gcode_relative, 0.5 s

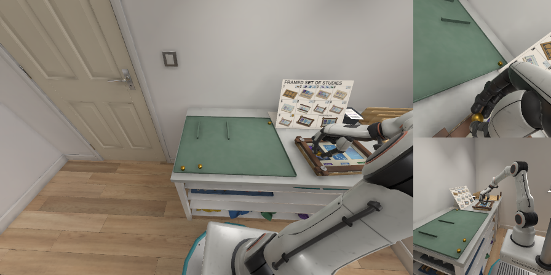R 510 -310 95, -1 1 -100, 81 59 0, 12, tips 21 48 177, 34 80 178, 9 83 178, -14 58 84, -30 58 76. Base. Camera 21 167 609, 70 10 -71, 15 -99 0

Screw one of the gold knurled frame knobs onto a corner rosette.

G91 G1 X0.1 Y-1.2 Z11.4 A0.0 B0.0 C0.0 S0.4
M100 (ring) -0.5 2.3 -4.4
M100 (little) -0.9 1.9 -4.1
